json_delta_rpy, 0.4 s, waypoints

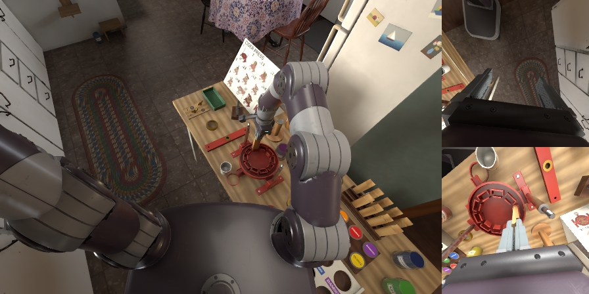R 502 -175 201, 1 0 -100, 98 20 1, 7. L 211 437 371, 0 0 -100, 1 100 0, 94. Base. Camera 9 1 956, 50 0 -87, -1 -100 0

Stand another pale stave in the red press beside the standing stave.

{"right": {"position": {"x": -0.1, "y": -0.2, "z": -3.8}, "rotation": {"roll": 0.0, "pitch": 0.1, "yaw": 0.0}, "grip": 0.25}, "left": {"position": {"x": -0.2, "y": -0.1, "z": 0.0}, "rotation": {"roll": 0.1, "pitch": 0.0, "yaw": 0.0}}}
